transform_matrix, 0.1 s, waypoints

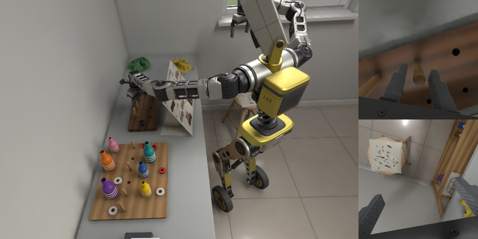R 499 -238 362, 0 0 -100, 0 100 0, 110. L 555 515 99, 18 11 -98, 52 -86 0, 34. Base. Camera -506 743 1003, 62 -31 -73, -49 -87 -5
right matrix: -1.000 0.000 0.000 0.499 0.000 1.000 0.000 -0.238 0.000 0.000 -1.000 0.362; gripper: 0.110
left matrix: 0.839 0.515 0.177 0.555 0.504 -0.857 0.107 0.515 0.206 0.000 -0.978 0.099; gripper: 0.034
base: 0.000 0.000 0.000

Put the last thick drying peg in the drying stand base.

right matrix: -1.000 0.000 0.000 0.498 0.000 1.000 0.000 -0.238 0.000 0.000 -1.000 0.362
left matrix: 0.834 0.522 0.178 0.542 0.511 -0.853 0.108 0.522 0.208 0.001 -0.978 0.147
